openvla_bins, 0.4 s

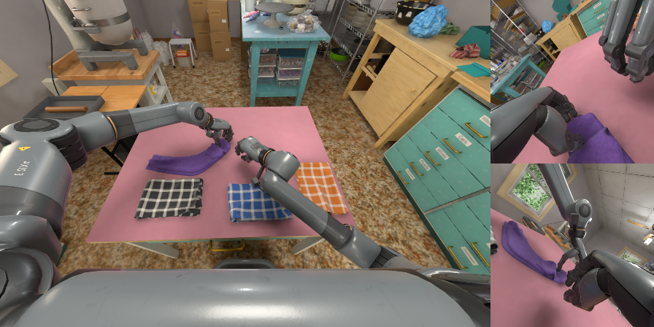R -13 -35 652, -29 19 94, -55 -84 0, 6, tips 17 36 124, 25 58 125, 6 58 125, -14 59 121. L -99 -103 750, -2 60 80, -72 54 -43, 33, tips 17 -22 123, 26 -72 124, 6 -72 125, -15 -72 121. Base. Head 0 54. Camera 694, 0 -58 -81

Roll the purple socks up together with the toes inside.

128 128 128 128 128 128 17 128 128 128 128 128 128 128 128 128 128 128 128 128 132 134 128 128 128 89 128 128 128 128 128 128 128 128 128 128 128 128 128 128 128 128 128
